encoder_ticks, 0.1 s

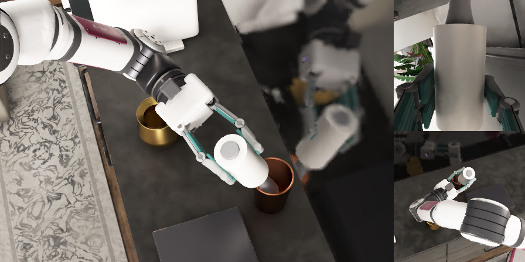R joints -18 59 -23 90 -55 90 -17, 804 -195 189, -39 -92 -4, 85 -37 36, 50. Torso joints 310. Camera 378 -400 1052, 44 28 -86, 47 -88 -5
1843,2716,1790,3067,1427,3067,1853,50,310

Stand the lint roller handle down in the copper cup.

1847,2721,1792,3065,1433,3059,1865,41,310
